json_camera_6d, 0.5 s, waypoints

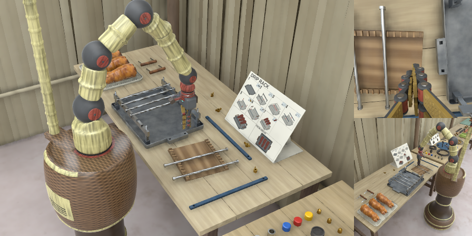R 48 37 2190, -1 82 57, -43 -52 74, 0. Base. Camera 1462, 0 -81 -58
{"arm": {"position": [0.048, 0.037, 2.190], "rotation": [-0.903, 0.243, -0.355, -0.430, -0.520, 0.738], "gripper": 0.000}, "base": [0.000, 0.000, 0.000]}

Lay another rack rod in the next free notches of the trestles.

{"arm": {"position": [0.083, 0.089, 2.154], "rotation": [-0.905, 0.238, -0.353, -0.426, -0.521, 0.740], "gripper": 0.026}, "base": [0.000, 0.000, 0.000]}
